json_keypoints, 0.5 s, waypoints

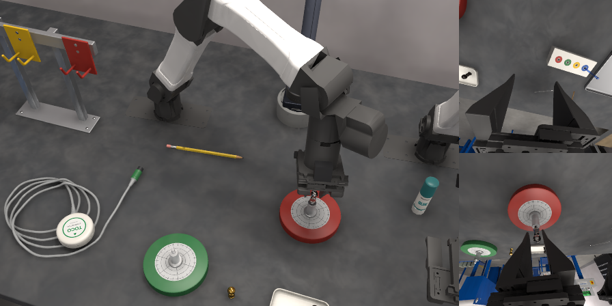R 276 60 80, 33 4 -94, -13 99 -1, 25. L 397 295 111, -3 -3 -100, 0 100 -3, 75. Camera 814 34 827, -62 -15 -77, -22 97 -2
{"right": {"points": [235.7, 55.4, 193.5, 278.8, 37.9, 80.6, 272.9, 82.2, 80.3]}, "left": {"points": [399.9, 298.3, 231.2, 396.4, 342.1, 109.8, 396.8, 247.1, 112.7]}}

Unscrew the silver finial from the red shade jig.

{"right": {"points": [249.1, 94.7, 194.5, 266.7, 54.5, 81.7, 289.0, 77.4, 81.5]}, "left": {"points": [399.9, 298.1, 231.2, 396.5, 341.9, 109.8, 396.8, 246.9, 112.7]}}
